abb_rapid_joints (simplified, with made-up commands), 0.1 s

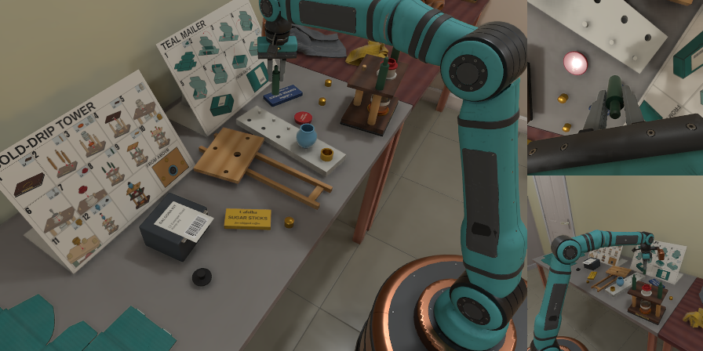R joints 11 18 83 0 78 39, 829 -146 139, 1 1 -100, 76 65 1, 23. Camera 209 736 821, 42 -55 -72, -80 -60 0
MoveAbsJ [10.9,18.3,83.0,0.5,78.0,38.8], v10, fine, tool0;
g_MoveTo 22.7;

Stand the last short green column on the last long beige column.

MoveAbsJ [15.2,14.1,85.9,0.3,79.6,34.6], v400, fine, tool0;
g_MoveTo 0.4;
